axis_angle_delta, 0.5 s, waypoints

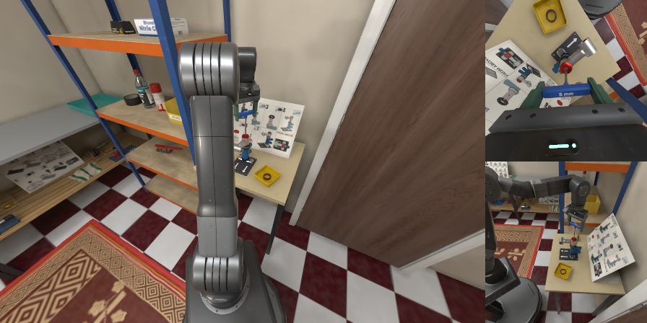R 583 -217 282, 0 1 -100, -22 98 1, 79. Base. Camera -81 -29 624, 72 -19 -67, -25 -97 0

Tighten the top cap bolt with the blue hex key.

position: 0.0 0.0 0.6; rotation: -0.11 0.05 -0.99 4.0; gripper: 6.9
base: 0.0 0.0 0.0
